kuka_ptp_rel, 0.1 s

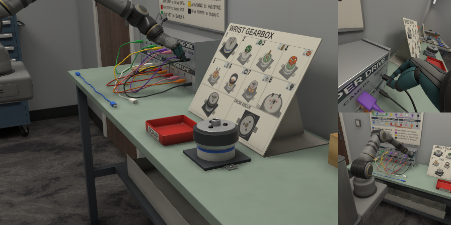R joints -7 52 -12 72 129 -32 -44, 689 -101 930, 55 7 -83, 11 -99 -1, 1, tips 15 29 104, 13 49 105, 6 38 52. Torso joints 568. Base. Camera 58 -1551 1224, 35 89 -30, 93 -38 -4

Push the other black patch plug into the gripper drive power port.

GRIP(0.4)
SET_thumb({thumb_x -1.1, thumb_y 1.2, thumb_z -0.1})
SET_index({index_x 0.0, index_y -1.6, index_z -0.9})
